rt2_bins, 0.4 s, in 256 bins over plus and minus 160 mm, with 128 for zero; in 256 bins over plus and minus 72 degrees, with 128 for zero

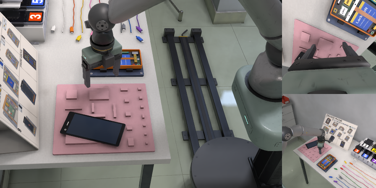R 606 12 56, 0 0 -100, -88 -48 0, 91. Camera 645 898 918, -13 -68 -72, -99 10 8

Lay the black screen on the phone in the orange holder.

0 137 180 128 128 128 156 45
